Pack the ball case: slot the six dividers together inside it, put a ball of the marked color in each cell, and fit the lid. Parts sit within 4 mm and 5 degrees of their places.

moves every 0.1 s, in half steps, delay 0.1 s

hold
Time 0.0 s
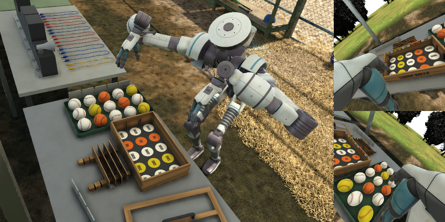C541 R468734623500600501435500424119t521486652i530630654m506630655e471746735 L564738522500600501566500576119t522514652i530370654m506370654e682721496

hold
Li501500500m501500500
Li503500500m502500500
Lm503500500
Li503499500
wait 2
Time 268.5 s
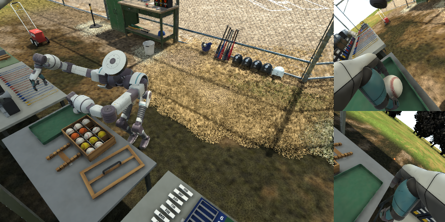C542 R208752621500600500451500413050t521510653i521606655m509554593e224768735 L266823624500600500570500429047t522488653i521396655m509446593e378768544

Lt500496500i500505500
Lt500499500i500502500
Lt500494500i501506500m500500498
Lt500489499i501510499m500501496
Lt500488499i501512499
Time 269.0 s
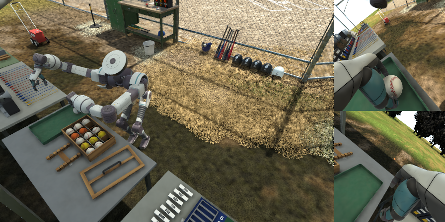C542 R208752621500600500451500413050t521510653i521606655m509554593e224768735 L266823624500600500570500429043t521486653i521399655m509446591e378768544

Lt501487499i501513499m500500496
Lm500500496
Lm500500496
Lm500500496
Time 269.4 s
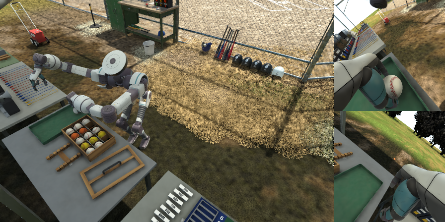C542 R208752621500600500451500413050t521510653i521606655m509554593e224768735 L266823624500600500570500429042t522486653i521399654m509446586e378768544

hold
L500494500m500500496
L500472500
L500444500m500499497e503464500
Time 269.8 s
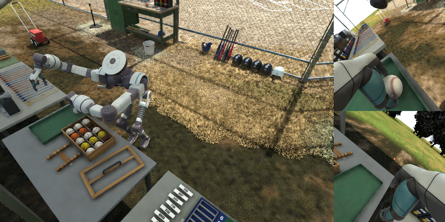C542 R208753621500600500451500413050t521510653i521606655m509554593e224768735 L266820624500600500570500429042t522486653i521399654m509446582e378767544

L504416496e504442502
L512402489e517430498
L531414469500496500500t500487499m500499498e540442488
L553438448500492500500e566466474
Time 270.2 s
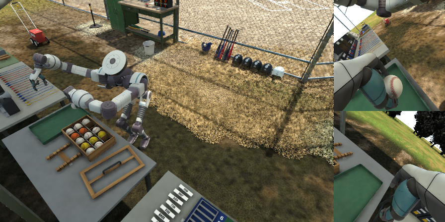C542 R208752621500600500451500413050t521510653i521606655m509554593e224768735 L269802621500600500571500429043t522486653i521399654m509445580e382754543

L568468432500488500500e588486465
L574488424501488499500e598498464
L575498422501488499500e599504469
L575500425499488499500e600504473
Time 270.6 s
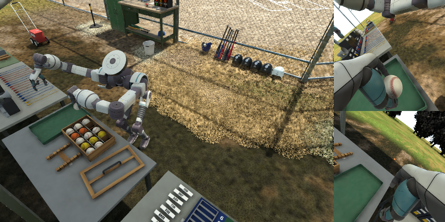C542 R208752621500600500451500413050t521510653i521606655m509554593e224768735 L284798605499600500577501436043t521486653i521399654m509445578e403753535

L575500425499490499500e601508477
L575500425501490499500e601508483
L574500424501488499500e601504489
L575500422500488497500
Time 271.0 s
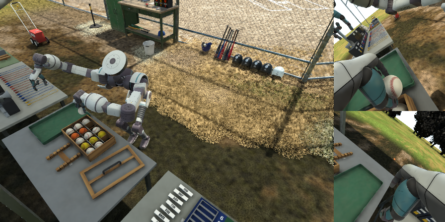C542 R208752621500600500451500413050t521510653i521606655m509554593e224768735 L301798589499600500582501443043t521486653i521399654m509445578e426755532

L577498424499490499500
L575500425499490499500e595508503
L575500425500488497500e593506507
L575500425500488497500e593512510
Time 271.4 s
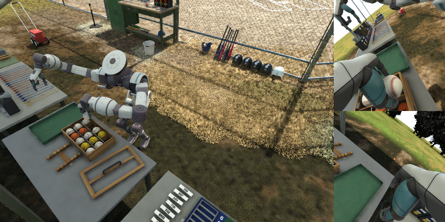C542 R208752621500600500451500413050t521510653i521606655m509554593e224768735 L317798573500600500587500450043t521486653i521399654m509445578e448758532

L575500425499490499500e591512514
L574498424499490499500e587506518
L575498425501488499500e584510520
L575500425501488499500e581510523
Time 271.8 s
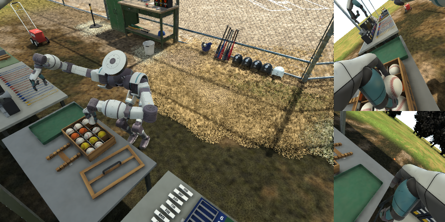C542 R208752621500600500451500413050t521510653i521606655m509554593e224768735 L334798556499600500591501458043t521486653i521399654m509445578e467761536

L574500424499490499500e574508524
L575498425499490499500e567508525
L575500425499488499500e565512527
L575500425499488499500e561508528
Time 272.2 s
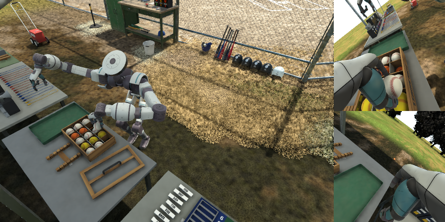C542 R208752621500600500451500413050t521510653i521606655m509554593e224768735 L350798540499600500594500465043t521486653i521399654m509445578e483763542

L568504432501488499500e554506526
L561510439501488499500e547504525
L547526454499492499500e537510520
L533538467
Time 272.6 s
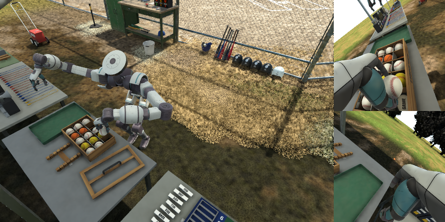C542 R208752621500600500451500413050t521510653i521606655m509554593e224768735 L364801527499600500596501473043t521486653i521399654m509445578e494765547

L518548481
L507546490
L501528499
hold
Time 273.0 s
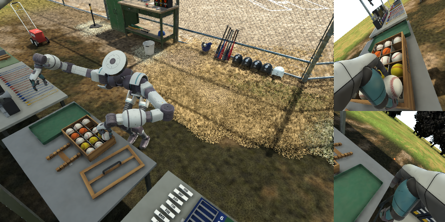C542 R208752621500600500451500413050t521510653i521606655m509554593e224768735 L366810524500600500596500473043t521486653i521399654m509445578e496769548

hold
L500498500
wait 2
L499500499t501490500i501509500
L499498499t500497500i500503500
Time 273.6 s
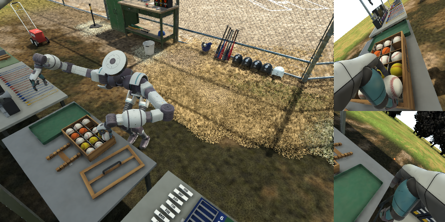C542 R208752621500600500451500413050t521510653i521606655m509554593e224768735 L366810524500600500596500473043t521486653i521399654m509445578e496769548

Lt500501500i500499500
hold
Lt500501500
Lt500503500i500497500m500501505
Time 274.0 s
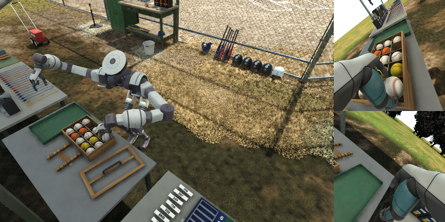C542 R208752621500600500451500413050t521510653i521606655m509554593e224768735 L366809524500600500596500473044t521486653i521398654m509445578e496769548

Lt500504500i500495500m500502509
Lm500502509
Lm500500508
Lm500499506
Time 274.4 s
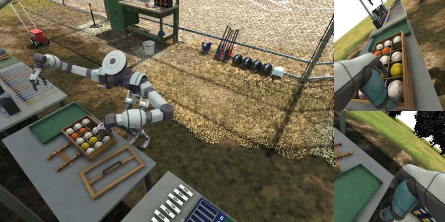C542 R208752621500600500451500413050t521510653i521606655m509554593e224768735 L366809524500600500596500473049t521490653i521394654m509447587e496769548

hold
hold
L500496500m500500501
L500472500
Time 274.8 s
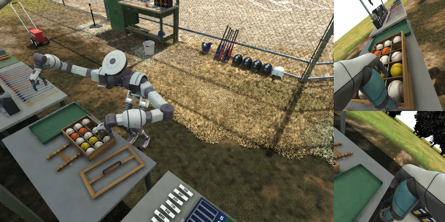C542 R208752621500600500451500413050t521510653i521606655m509554593e224768735 L366809524500600500596500473050t521490653i521394654m509446592e496769548

L500442500
L504416499e497462500
L511404498
L520414495500496500500
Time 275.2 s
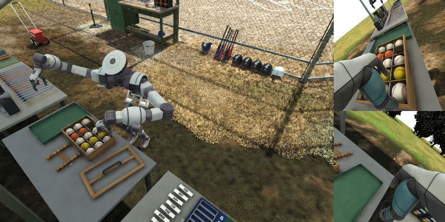C542 R208752621500600500451500413050t521510653i521606655m509554593e224768735 L367796523500600500596500473050t521490653i521394654m509446593e495763548

R504498496499500501500 L524440494499490501500
R518488475493504507500 L527460494497480506500
R534478455485510511500 L530472494494470508500
R551470437480514516500 L536474492493466510500e552488539
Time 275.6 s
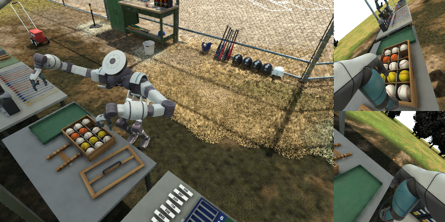C542 R210751618497600496450495414050t521510653i521606655m509554593e223767733 L372783522497600498599502484050t521490653i521394654m509446593e502760552

R558466427477518519500 L541470492493466510500e558488545
R557464423474518519500 L546468491493466510500e558490545
R557466423475516520500 L549468488493466510500
R558468422475516520500 L549468488493466510500
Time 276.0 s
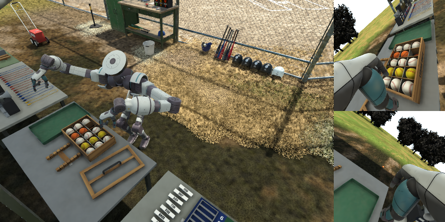C542 R222743601482596480441473424050t521510653i521606655m509554593e219764722 L381777520492599491599509509050t521490653i521394654m509446593e514758562

R557470423475516520500 L549468491491464508500
R550472433478514517500 L549468491493464507500
R539480448482512513500 L549466491494466508500
R522490471 L547468489493466510500
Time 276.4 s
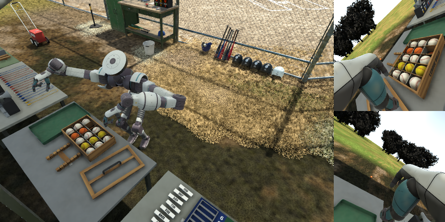C542 R233737586467588467438453437050t521510653i521606655m509554593e216760705 L391769517489598483592516535050t521490653i521394654m509446593e523758571

R507496490497502503500 L549468491491466508500
R499498501 L547466492491466508500
L547466492491466508500
L547468489493466510500
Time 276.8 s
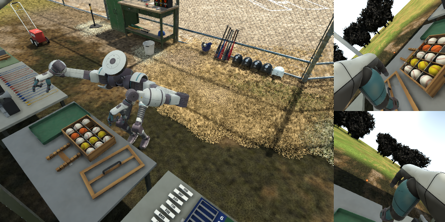C542 R234736583464586465438450440050t521510653i521606655m509554593e216760703 L401762515488596475579525556050t521490653i521394654m509446593e529760579

L547468489494466508500
L547468489493464507500
L546468491491464508500
L546468491491466508500
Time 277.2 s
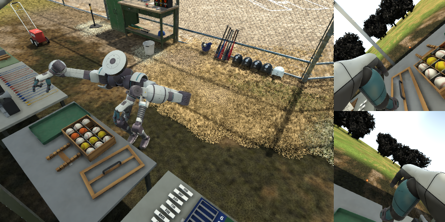C542 R234736583464587465438450440050t521510653i521606655m509554593e216760703 L412755512489594467560533573050t521490653i521394654m509446593e533760585

L546466491493466507500
L546466491493466507500e504492510
L544468489493464507500e507488510
L546468491491464508500e503492506
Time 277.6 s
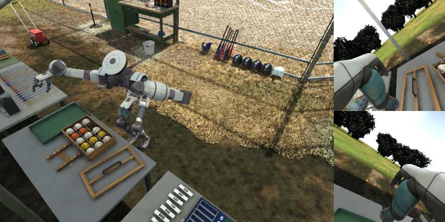C542 R234736583464587465438450440050t521510653i521606655m509554593e216760703 L422748510493591459537540584050t521490653i521394654m509446593e535759588

L546468491491466508500
L546468491493466507500
L544468489493464507500
L543468488494466508500e488500481
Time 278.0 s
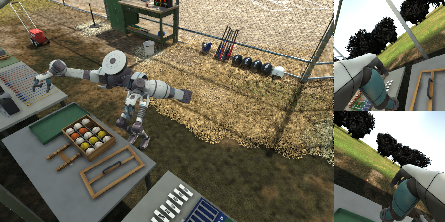C542 R234736583464587465438450440050t521510653i521606655m509554593e216760703 L433740507498588453512547588050t521490653i521394654m509446593e534758587

L539472489494470505500e491500484
L524486494497480503500
L507494499
hold
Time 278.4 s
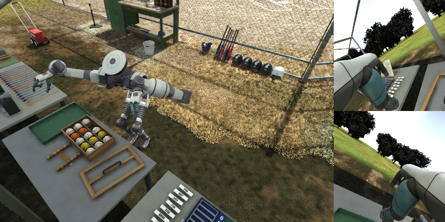C542 R234736583464587465438450440050t521510653i521606655m509554593e216760703 L440736505503587450493550586050t521490653i521394654m509446593e533758585

hold
hold
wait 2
L501502499
hold
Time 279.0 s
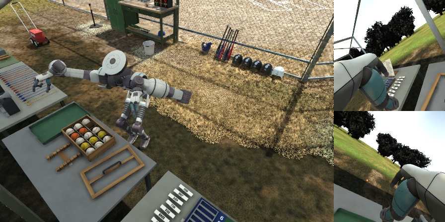C542 R234736583464587465438450440050t521510653i521606655m509554593e216760703 L440736505503587450494550586050t521490653i521394654m509446593e533758585

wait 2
B499500500
B495501499
B488502497
B482503495
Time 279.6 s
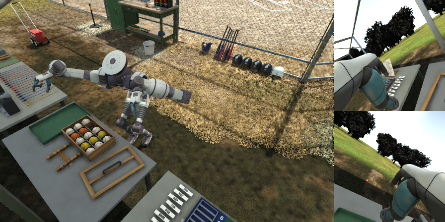C542 R234736584464587465438450440050t521510653i521606655m509554593e217760706 L440736506503587450494550587050t521490653i521394654m509446593e534758587

R504496507 L503496506 B476504494
B470506493
B465507491
B460507490
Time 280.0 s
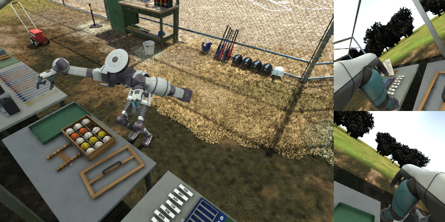C542 R238736598463587466437450441050t521510653i521606655m509554593e224760720 L442736515503587450496550587050t521490653i521394654m509446593e538758594

B455508489
B450509488
B446510486
B443511485
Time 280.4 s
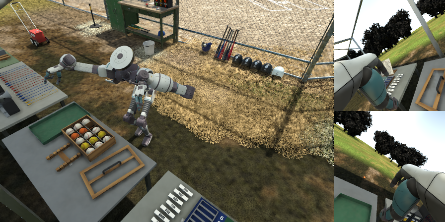C542 R246736621462587467435450443050t521510653i521606655m509554593e236760745 L446736531501587450499550587050t521490653i521394654m509446593e545758607

B439512484
B436513484
B433513483
B431513483
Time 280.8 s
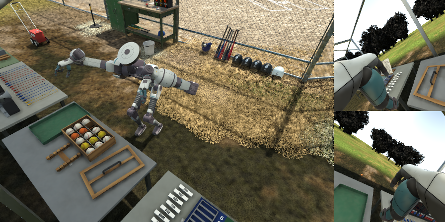C542 R257736651461587469432450447050t521510653i521606655m509554593e254760777 L453736552498587450503550587050t521490653i521394654m509446593e556758624

B430513482
B429514482
B428514482
B428514482
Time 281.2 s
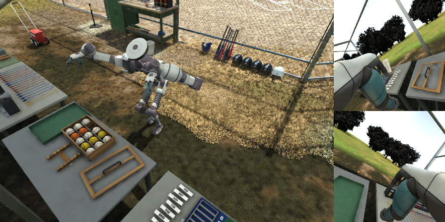C542 R272736685459587471429450450050t521510653i521606655m509554593e276760811 L462736575496587450508550586050t521490653i521394654m509446593e569758642

B428514482
B429513482
B431513483
B433513483
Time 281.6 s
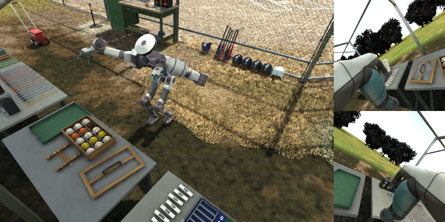C542 R289736719457586473427450454050t521510653i521606655m509554593e299760844 L473736599493587451512550586050t521490653i521394654m509446593e583758659

B435512484
B438512484
B442511485
B446510486
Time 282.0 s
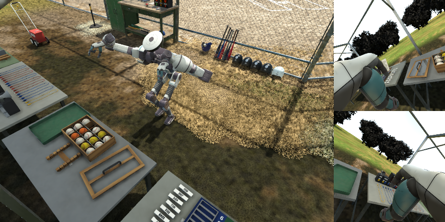C542 R306736748456586475424450458050t521510653i521606655m509554593e321760872 L483736619490587451516550585050t521490653i521394654m509446593e596758673

B450509488
B454509489
B459508490
B464507491
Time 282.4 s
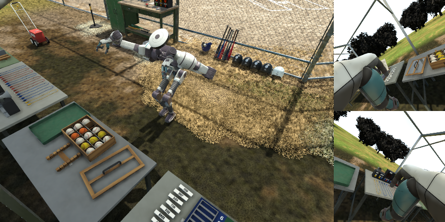C542 R319736770455586477423450461050t521510653i521606655m509554593e339760892 L492736634489587451520550584050t521490653i521394654m509446593e606758684

B470505492
B476504493
B481503495
B487502497
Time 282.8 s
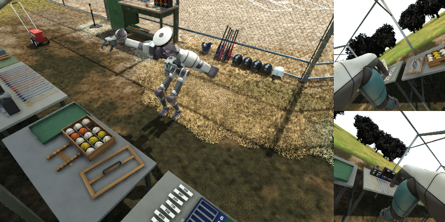C542 R327735782455586478422450463050t521510653i521606655m509554593e348760903 L497736643487587452521550584050t521490653i521394654m509446593e611758689

B493501499
hold
hold
hold
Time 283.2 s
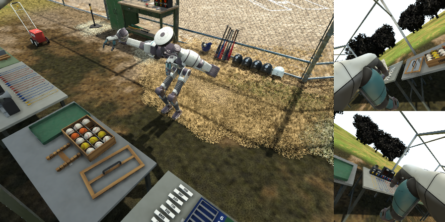C542 R329736785455586478422450463050t521510653i521606655m509554593e350760904 L498736645487587452522550584050t521490653i521394654m509446593e612758690

hold
hold
hold
B502501504
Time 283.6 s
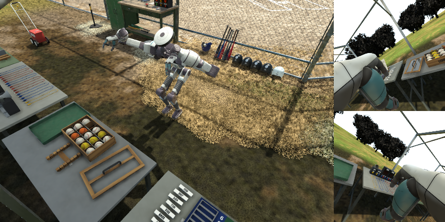C542 R329736785455587478422450463050t521510653i521606655m509554593e350760904 L498736645487587452522550584050t521490653i521394654m509446593e612758690

B506504510
B510507518
B514509525
B518512532
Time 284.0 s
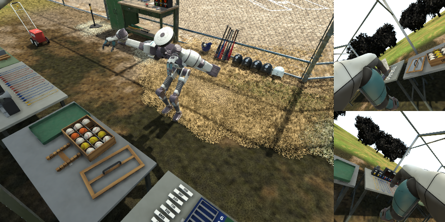C542 R331736774456587476423450460050t521510653i521606655m509554593e346760891 L505736641489587451519550585050t521490653i521394654m509446593e619758691

B522514539
B525517545
B528519551
B531522557
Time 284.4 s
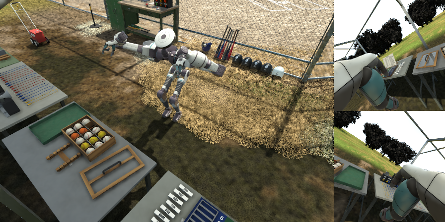C542 R339736740459587471429450451050t521510653i521606655m509554593e340760856 L528736629495587450508550586050t521490653i521394654m509446593e637758693

B534524563
B537526567
B539527571
B540529575
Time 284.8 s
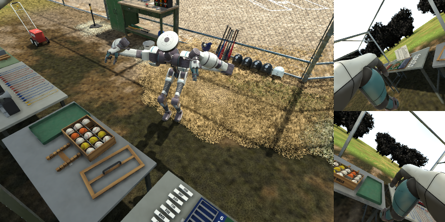C542 R360736689465587464440450438050t521510653i521606655m509554593e339760801 L568736617505587450491550586050t521490653i521394654m509446593e662758701

B542530578
B543531580
B544532582
B545533583
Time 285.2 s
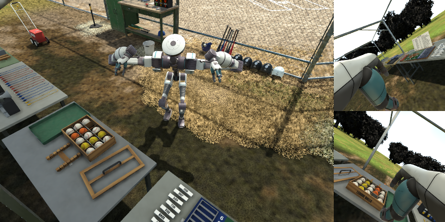C542 R399736634475587457456450425050t521510653i521606655m509554593e352760737 L618736613517587453471550582050t521490653i521394654m509446593e690758718

B545533584
B545533584
B545533583
B544532582
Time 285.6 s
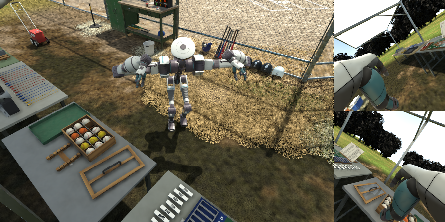C542 R454736587486587452476450417050t521510653i521606655m509554593e383760675 L671736622528587459451550572050t521490653i521394654m509446593e715758742

B542531580
B541530577
B540529573
B538527569
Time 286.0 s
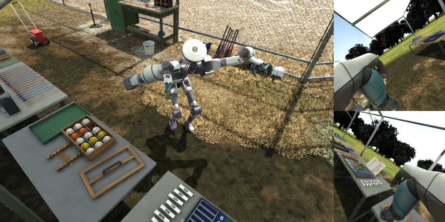C542 R515736558498587450497450413050t521510653i521606655m509554593e424760626 L718736643537587467436550558050t521490653i521394654m509446593e731758769

B535525565
B533522560
B530520555
B527518549
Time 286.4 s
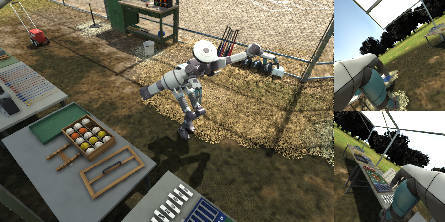C542 R569736545508587451514450414050t521510653i521606655m509554593e464760595 L751736668542587474426550545050t521490653i521394654m509446593e739758793

B523516542
B520514536
B516511529
B512508522
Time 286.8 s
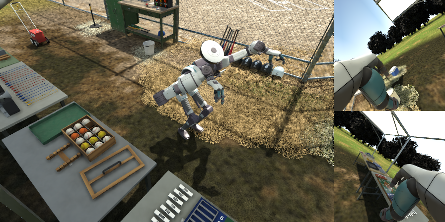C542 R604736542514587452524450417050t521510653i521606655m509554593e491760581 L769736686545587480421550535050t521490653i521394654m509446593e742758808

B508505515
B504502508
hold
hold
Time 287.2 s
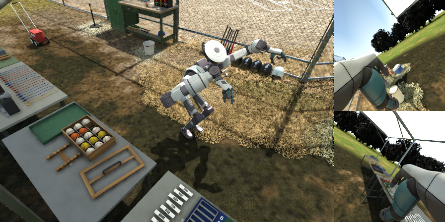C542 R615736542515587452527450418050t521510653i521606655m509554593e498760577 L774736693546587481419550532050t521490653i521394654m509446593e742758812

hold
hold
hold
hold
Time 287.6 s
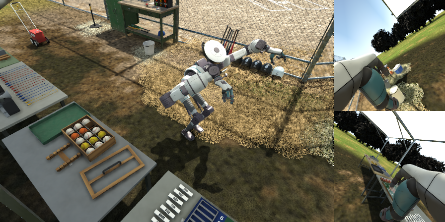C542 R614736542516587452527450418050t521510653i521606655m509554593e498760578 L774736693546587481419550532050t521490653i521394654m509446593e742758812

hold
hold
B501500500
B504500500
B507500500
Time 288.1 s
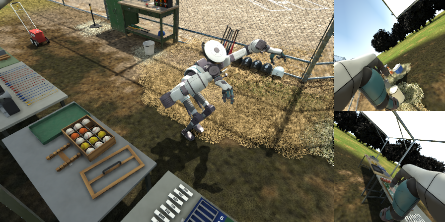C542 R614736542516586452527450418050t521510653i521606655m509554593e498760577 L774736693546587481419550532050t521490653i521394654m509446593e743758811

B511500500
B515501501
B519501501
B523501501
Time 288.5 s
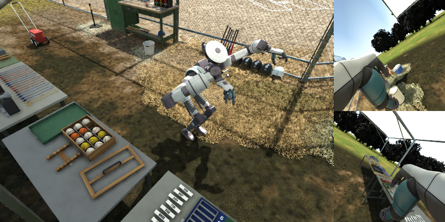C542 R618736538516586452527450418050t521510653i521606655m509554593e503760573 L778736689546587481419550532050t521490653i521394654m509446593e747758807

B526501501
B529501501
B533501501
B536501501
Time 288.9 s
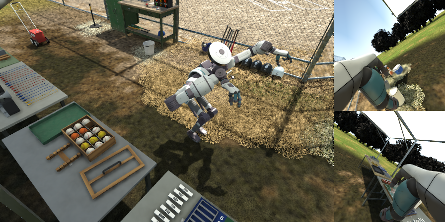C542 R627736530516586452528450418050t521510653i521606655m509554593e512760564 L786736681546587482419550532050t521490653i521394654m509446593e756758799

B539501501
B543502501
B546502501
B549502501
